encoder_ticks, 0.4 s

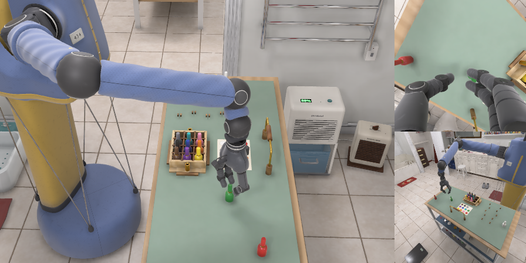R joints 113 40 -126 83 -72 21 -10, 874 -394 142, -2 2 -100, -77 64 3, 26, tips 0 -25 177, 15 24 178, -15 23 178. Torso joints 691. Base. Camera 1113 -1448 1309, -24 71 -66, 95 32 0
3336,2498,612,2988,1231,2289,1938,26,0,-25,177,15,24,178,-15,23,178,691,0,0,2048

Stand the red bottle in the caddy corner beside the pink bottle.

3302,2440,565,2779,1241,2354,1802,26,0,-25,177,15,24,178,-15,23,178,692,0,0,2048
